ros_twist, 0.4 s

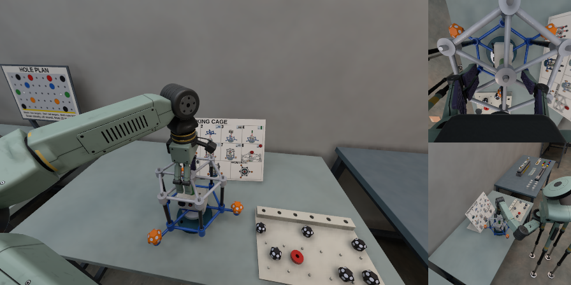R 604 -33 216, 1 0 -100, 92 -40 1, 86. Base. Camera 242 -22 581, 81 -21 -55, -25 -97 0

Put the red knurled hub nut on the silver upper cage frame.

twist: {linear: {x: 0.000, y: 0.000, z: 0.020}, angular: {x: 0.00, y: 0.00, z: 0.00}}
gripper: {position: 0.085}
cmd_vel: {linear: {x: 0.000, y: 0.000}, angular: {z: 0.000}}
